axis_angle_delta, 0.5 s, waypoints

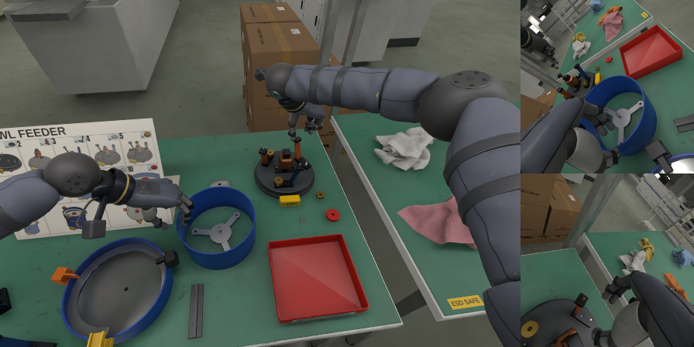R 674 -192 995, -1 0 -100, 50 -86 0, 46, tips 15 17 124, 24 77 125, 6 78 125, -10 41 66, -22 39 60. L 435 157 956, 0 0 -100, -30 95 0, 26, tips 15 -26 124, 24 -67 125, 6 -67 125, -10 -40 66, -21 -39 60. Base. Head -6 48. Camera 128 -9 1439, 67 -7 -74, -11 -99 0

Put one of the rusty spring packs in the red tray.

right position: 4.0 -0.3 -2.1; rotation: -0.25 -0.91 -0.33 0.6; gripper: 3.3; thumb: 0.0 0.7 -0.1; index: 0.0 -0.6 -0.1; middle: 0.0 -0.6 -0.1; ring: 0.0 0.0 0.0; little: 0.1 0.0 -0.1
left position: 0.1 0.0 -0.1; rotation: -0.47 0.88 -0.12 0.2; gripper: 2.6; thumb: -0.1 0.0 0.0; index: 0.0 0.0 0.0; middle: -0.1 0.0 0.0; ring: 0.0 0.0 0.0; little: 0.1 0.0 -0.1
base: 0.0 0.0 -0.1
head: -0.1 0.1
